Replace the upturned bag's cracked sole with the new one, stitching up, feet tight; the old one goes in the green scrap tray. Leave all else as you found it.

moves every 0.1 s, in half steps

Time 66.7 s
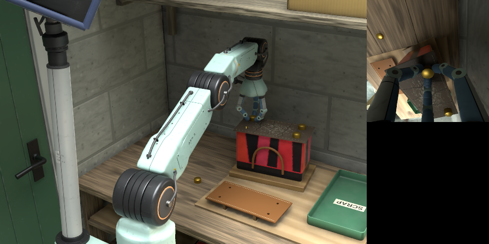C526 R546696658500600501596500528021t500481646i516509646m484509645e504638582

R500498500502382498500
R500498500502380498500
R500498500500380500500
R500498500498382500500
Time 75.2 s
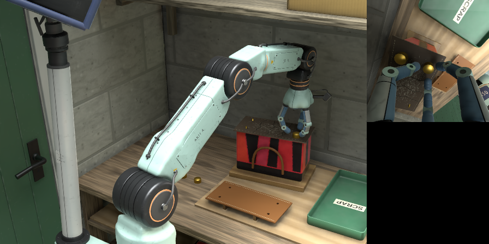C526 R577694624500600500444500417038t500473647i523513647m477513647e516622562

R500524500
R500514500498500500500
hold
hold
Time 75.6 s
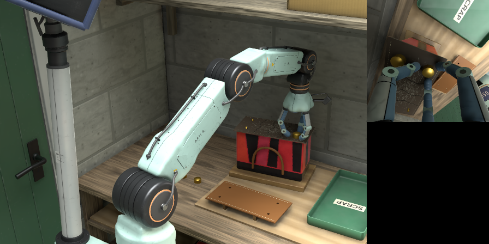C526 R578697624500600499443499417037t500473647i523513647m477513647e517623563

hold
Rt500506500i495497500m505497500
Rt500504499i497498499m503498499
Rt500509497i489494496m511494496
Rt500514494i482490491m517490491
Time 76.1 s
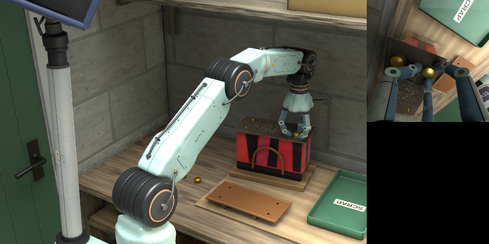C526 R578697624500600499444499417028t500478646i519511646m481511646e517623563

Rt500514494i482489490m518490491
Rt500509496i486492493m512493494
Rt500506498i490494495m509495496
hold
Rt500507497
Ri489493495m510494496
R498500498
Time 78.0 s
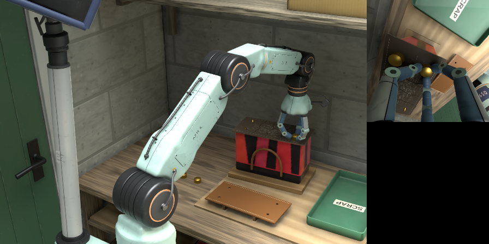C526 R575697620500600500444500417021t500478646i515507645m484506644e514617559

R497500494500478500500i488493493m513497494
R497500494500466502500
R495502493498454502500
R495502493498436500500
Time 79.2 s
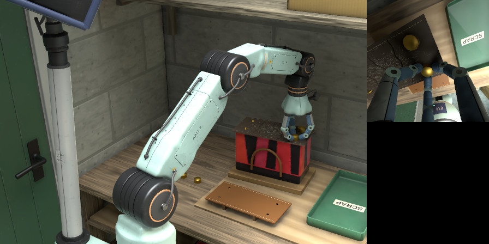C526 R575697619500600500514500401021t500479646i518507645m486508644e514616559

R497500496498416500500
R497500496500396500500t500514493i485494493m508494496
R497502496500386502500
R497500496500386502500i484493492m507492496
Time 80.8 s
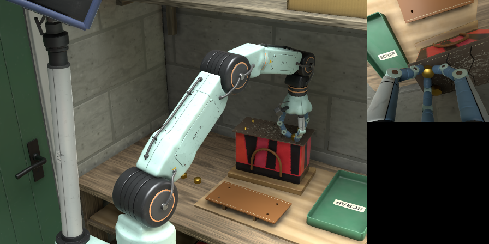C526 R575696620500600501471499596021t500482644i514511645m482509645e514616559

R497502494500384500500m515492492
R497502494498388502500
R497502494498388500500
R497502496500384500500t500510495i492488494m516494493
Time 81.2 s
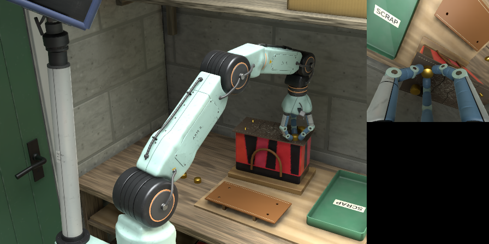C526 R575696620500600500415500552021t500481645i514510645m482508645e514617559

R497500494500384500500t500511495m517495492
R497502494498386500500
R497502494498386500500
R497502494500394500500i491491494m516496493
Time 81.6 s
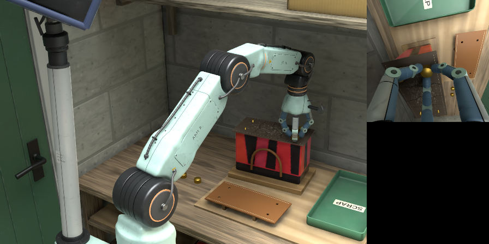C526 R575696619500600500408500461021t500479645i515507645m483507644e514617559

R499502494500434502500m515497494
R498502496498474502500
R498502496i490494495m513497495
R497502494500500500500
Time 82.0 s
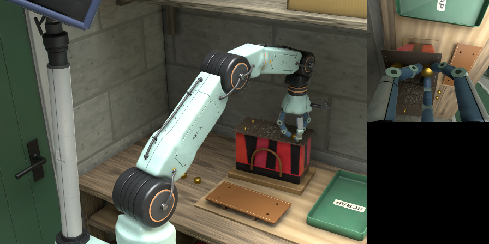C526 R575696619500600500418500443021t500479646i516506645m484508645e514617559

hold
hold
R499498494t500510496i491496496m510497496
R498494496498506502500t500503499i497499499m503499499
R500492498498526500500t500499500i501500500m499500500
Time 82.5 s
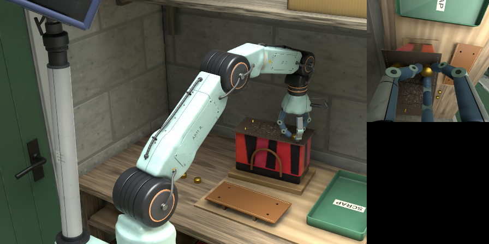C526 R575696619500600500416500445022t500479646i517506645m484508645e514617559

R504490502500550500500t500497500i503501500m497502500
R504490502500580500500t500496500i503502500m497502500
R502498500500604502500t500497500i503502500
R500502500500614500500t500498500i504504500m496503500
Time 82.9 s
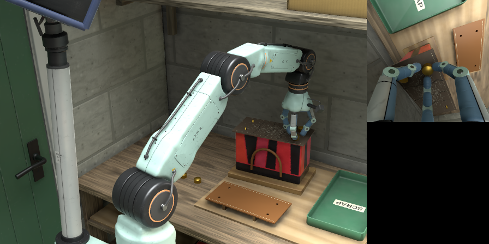C526 R576694620500600500401500487028t500476646i519508645m481509645e515617559

R500502500498618500500t500498501i503504501m497503501
R500500500498618502500i503504501m497503501
R500500500500618502500i502503501m498502501
R500500500500616500500
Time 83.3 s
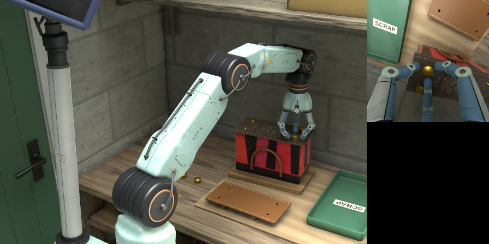C526 R576694620499600500434500575036t500473647i523512646m478513646e515618559

R500500500498618500500
R500502500498616500500
R500502500500616500500
R500500500500618500500
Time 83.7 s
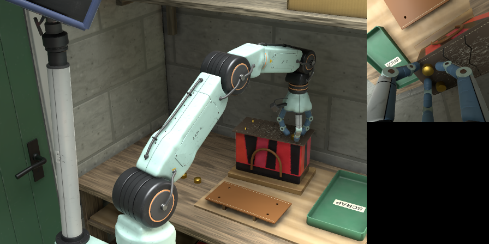C526 R576695620500600500515500599037t500473647i523513646m477513646e515617559

R500498500500618500500
R500500500500616500500
R500500500500616500500
R500500500500618502500
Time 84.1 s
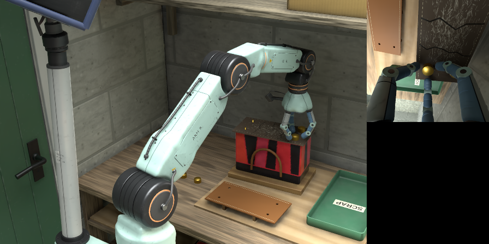C526 R576694620500600500586500551037t500473647i523513646m477513646e514617559

R500500500500616502500
R500500500498618500500
R500500500498618500500
R500500500500618500500
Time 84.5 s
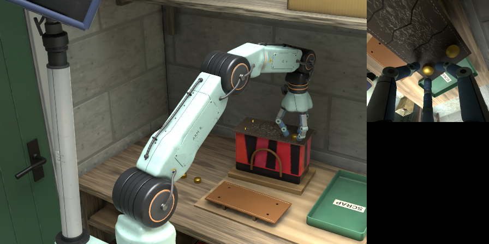C526 R575694620500600500597500477037t500473647i523513646m477513646e515617560

R500500500500616500500
R500500500500616500500
R500502500498616500500
R500500500498618500500
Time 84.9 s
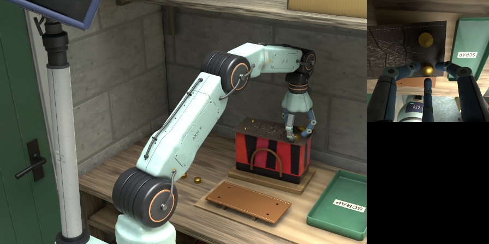C526 R576694620500600500535500406037t500473647i523513646m477513646e515617560

R500502500500618500500
R500506500500618500500
R500512500500608500500
R500510500498568500500
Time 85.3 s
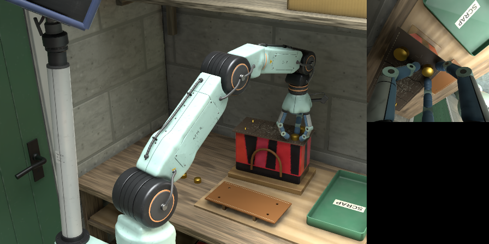C526 R576696620500600500453500412037t500473647i523513646m477513646e515618560

R500504500498526500500
R500500500
hold
Rt500507499i495498500m504498500
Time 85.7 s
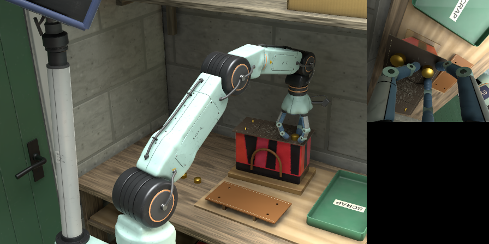C526 R576696620500600499443500418037t500473647i523513646m477513646e515618560

Rt500503500i498500500m501500500
Rt500506498i493497498m506497498
R500500500500498500500t500504500i496498500m504498500
R500500500500494500500t500504500
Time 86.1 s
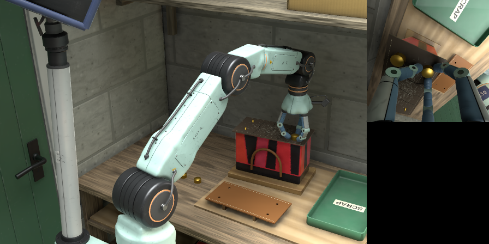C526 R576696620500600499444500417026t500479646i518511646m482511646e515618560

R500500500502482500500t500498501i498498501m502499501
R500500500502464500500i497498500m503498500
R500500500500430500500i496497500m499500500
R500500500500398500500t500506498i495497497m505497497
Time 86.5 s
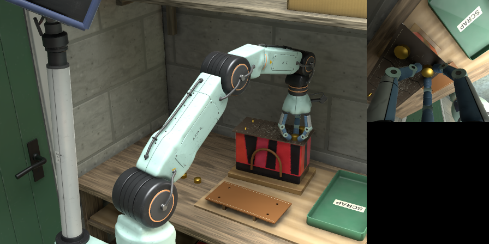C526 R575696620500600500480500402026t500477647i516511647m482510646e515618560

R500500500500384500500t500511496i490493494m511495495
R500500500502382500500t500514494i487490491m515492492
R500500500502382500500m514493493
R500500500500382500500t500512495
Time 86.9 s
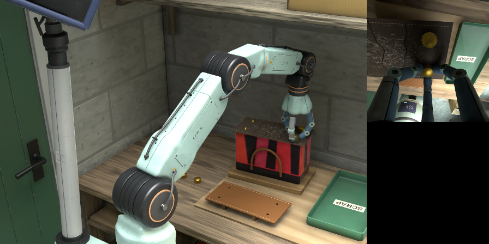C526 R576696620500600500563500422021t500480646i514511646m484508645e515617560

R500498502500382500500
R500498502502380500500m512494494
R498498500502380500500i488489493
R498498500502382500500
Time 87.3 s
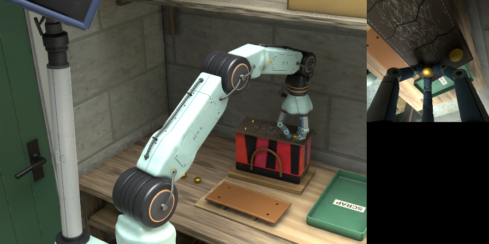C526 R576696620500600500599500489021t500481646i515512646m484509645e515617560

R498500500500382500500
R498500500500382500500
R498498500500380500500
R498498500502382500500
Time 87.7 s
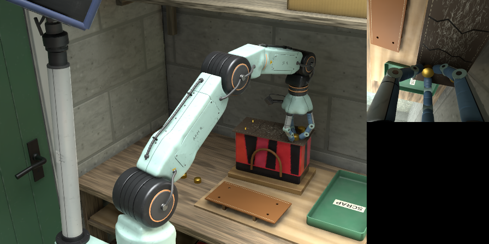C526 R576696620500600500563500578021t500481646i515512646m484509645e515618560

R498500500502382500500
R498500500500382500500
R498498500500380500500
R498498498500382500500m514494493
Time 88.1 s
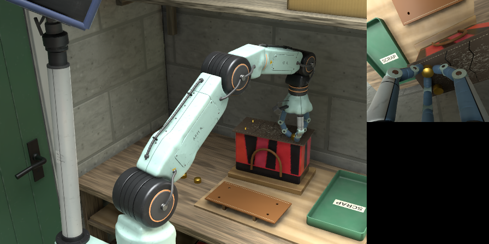C526 R576696620500600500480500598021t500481646i515511646m484509645e515618560

R500498498500382500500
R500500498500382500500
R500500498500382500500
R500498498502382500500
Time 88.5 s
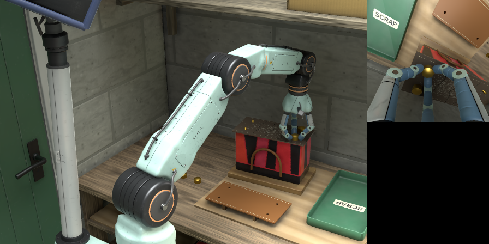C526 R575696620499600500412500547021t500481646i515511646m484509645e515618560

R500498498502380500500
R500498498500382498500
R500500498500380498500
R500500498500388500500
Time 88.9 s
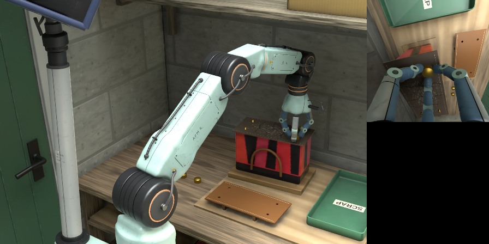C526 R575696620500600500404500471021t500481646i515511646m484509645e515618560

R500498498500432500500
R500500500500474500500
hold
Rt500509496i490491494m511495495
R500498498t500506498i494494497m507497497
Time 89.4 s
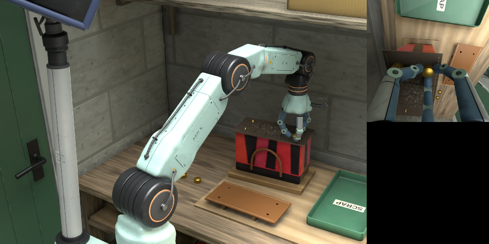C526 R575696620500600499417500444021t500481646i515511646m484509645e515618560

R500496498t500502499i498498499m502499499
R502494500500506500500t500499500i501501500m499501500
R502492500500526500500t500497500i503502500m498502500
R500492500500550500500t500495500i504502500m496502500
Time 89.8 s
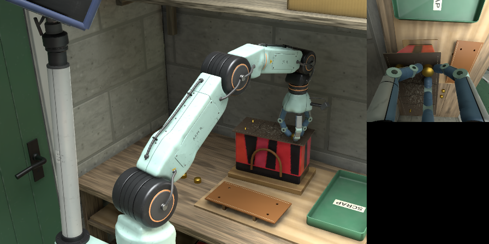C526 R576695620500600500411500455026t500478646i517513646m482511646e515618560

R500494500500580500500t500494500i506502500m494503500
R500498502500604500500
R500500500500614500500i504500500m497502501
R500502500498616500500
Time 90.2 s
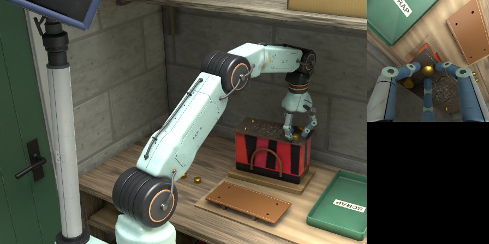C526 R576694620500600500405500530037t500473646i522514646m477513646e515617560

R500500500498616500500
R500500500500618500500
R500500500500616500500
R500500500500618502500
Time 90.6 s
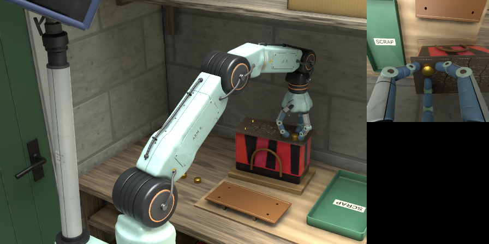C526 R576694620500600500462500593037t500473646i523513646m477514647e515617560

R500500500500616502500
R500500500500616500500
R500500500498618500500
R500500500498618500500
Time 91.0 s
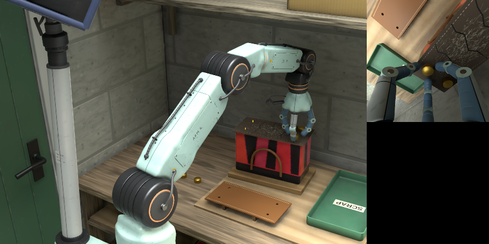C526 R576694620500600500546500589037t500473646i523513646m477514647e515617560

R500502500500618500500
R500500500500618500500
R500500500500618500500
R500500500500616500500
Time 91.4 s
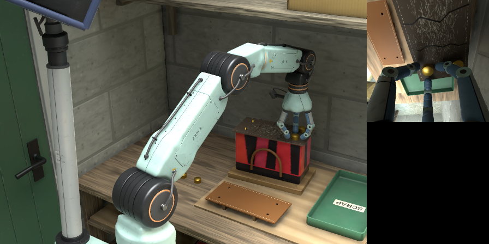C526 R576695620500600500595500531037t500473646i523513646m477514647e515617560

R500500500500616500500
R500500500500618500500
R500500500500618500500
R500500500500618500500
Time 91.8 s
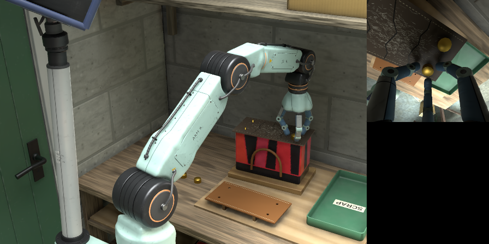C526 R576695620501600500579500439037t500473646i523513646m477514647e514617559

R500500500500618500500
R500500500498618502500
R500500500498618502500
R500502500500616500500
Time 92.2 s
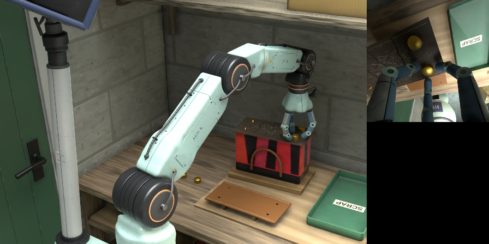C526 R576695620500600500503500400037t500473646i523513646m477514647e515618560

R500506500500618498500
R500510500500610500500
R500508500500568500500
R500504500
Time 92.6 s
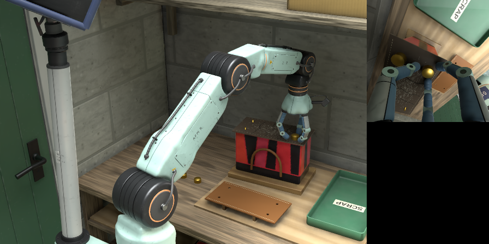C526 R576696620500600500443500418037t500473646i523513646m477514647e515618560

hold
hold
Rt500506500i495497500m505497500
Rt500503500i499499500m502499500
R500500500500498500500t500505498i494496497m507496497
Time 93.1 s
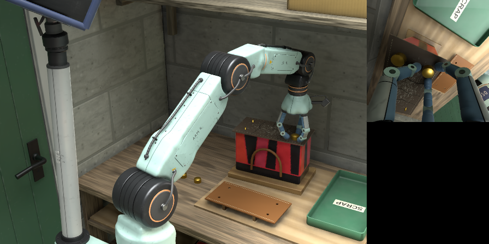C526 R576696620500600500443500418033t500476646i521513646m479513647e515618560

R500500500500494500500t500505500i496498500m505497500
R500500500500482500500t500504500m504498500
R500500500500464500500t500502501m499500501
R500500500500430500500t500501499i499499499m502499498
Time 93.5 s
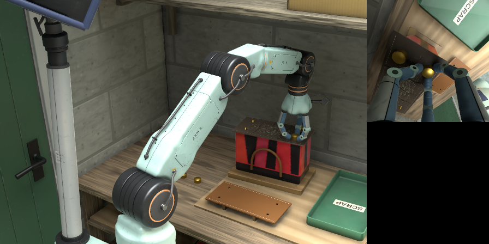C526 R576696620500600500456500410025t500480646i518511647m482510647e515618560

R500500500500400500500t500505497i493495496m508496496
R500500500500384500500t500509495i489492493m514493493
R500500500500382500500t500510495i488492493m515493493
R500498500500380500500t500509496
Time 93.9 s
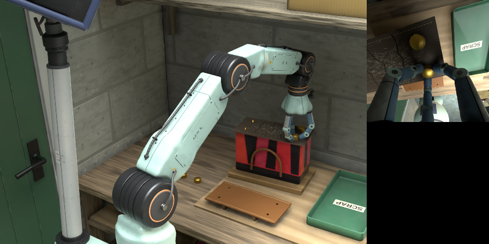C526 R575696620500600500524500403022t500481645i516510645m484509645e515618560

R500498500502382500500i489492494m513494494
R500498500502380500500
R500498500502380500500
R500498500500382500500
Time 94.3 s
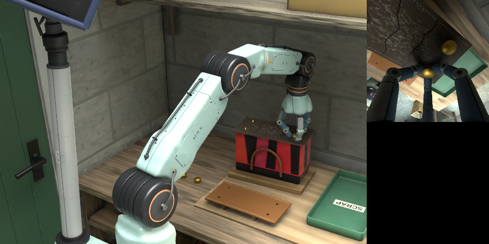C526 R575696620500600500590500457021t500481645i516510645m484509645e515618560

R500498500500382500500
R500498500502382500500
R500498500502380500500
R500498500500380500500
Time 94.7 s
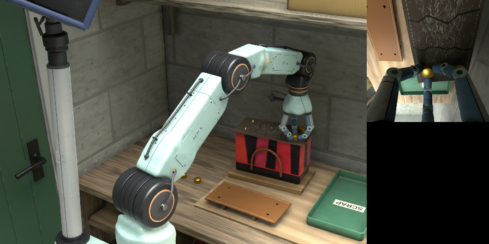C526 R576696620500600500585500552021t500481645i516510645m484509645e515618560

R500498502500382500500
R500498502502380500500
R500498500502380500500
R500498500500382498500
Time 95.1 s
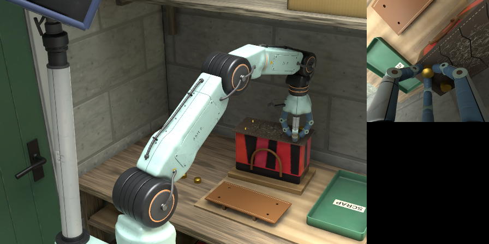C526 R576696620499600500513500599021t500481645i516509645m484509645e515618560

R498498500500382498500
R498498500500380500500
R500498500500382500500
R500498500500380500500
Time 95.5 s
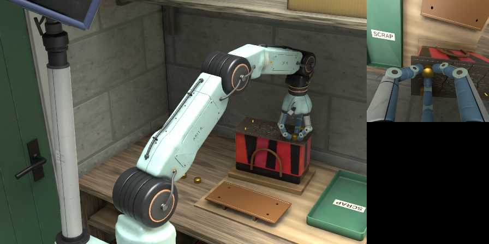C526 R576696620500600500440500580021t500481645i516509645m484509645e515618560

R500498500500382500500
R500498500500380500500
R500498500502382500500
R500498500502384500500
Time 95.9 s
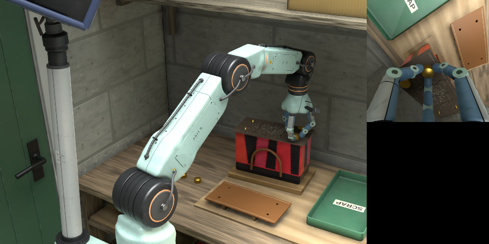C526 R576696620500600500400500493021t500481645i517509645m485509645e515618560

R500498498500390500500
R500496500500428500500
R500496500
Rt500507497i490495495m509494495
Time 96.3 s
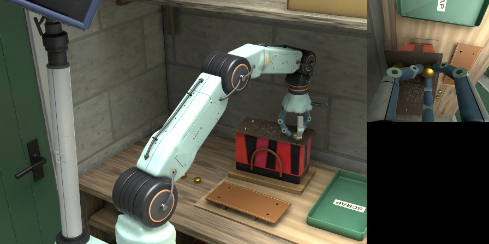C526 R576695620500600500417500444021t500481645i517509645m485509645e515618560

Rt500505498i492496496m507496496
hold
Rm507496497
R500496500
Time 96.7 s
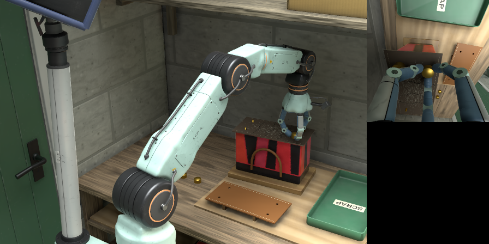C526 R576695620500600500417500444022t500481645i517509645m484509645e515618560

R500482500502504498500
R494468499507512495500
R468460500513532492500
R436460500522550488500
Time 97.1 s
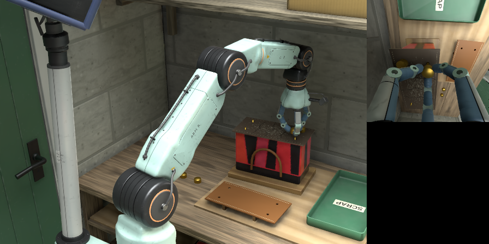C526 R573690620504600505411505454022t500481645i517509645m484509646e510611556

R403476500527564489500t500506498m509495496
R383494502531572494500t500507497i490495495m510494495
R379514504530576500500t500509496i489494494m511494494
R383530502525576507500i488493494m512493494
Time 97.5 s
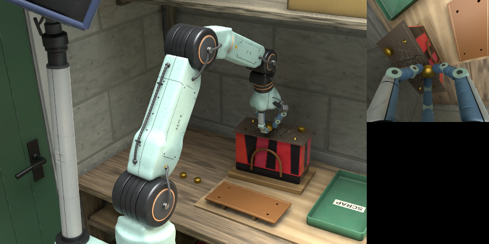C526 R550688621516596522401515506021t500481645i516509645m484509645e491593545

R393546503516574516500
R399560506509574523500t500509496
R403570506505574525500
R407574505499572524500
